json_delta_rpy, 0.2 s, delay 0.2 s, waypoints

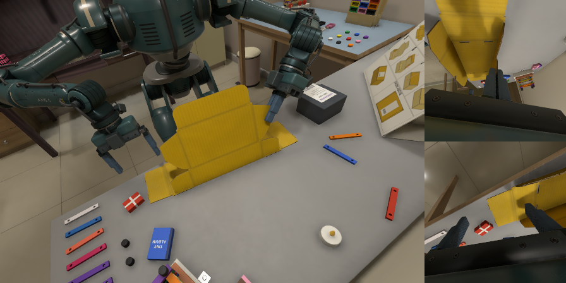R 436 -226 776, 25 15 -96, 3 99 16, 110. L 503 156 824, 26 -61 -75, 95 1 33, 2. Base. Camera 873 -94 1198, -68 15 -72, 35 93 -14

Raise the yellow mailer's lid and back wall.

{"right": {"position": {"x": 0.9, "y": 0.6, "z": -0.2}, "rotation": {"roll": -0.5, "pitch": 0.0, "yaw": -0.1}}, "left": {"position": {"x": 42.1, "y": -1.1, "z": 2.2}, "rotation": {"roll": 0.5, "pitch": 23.0, "yaw": -0.1}, "grip": 0.00}, "base": {"forward": 0.4, "left": -0.1, "turn_left": 0.0}}
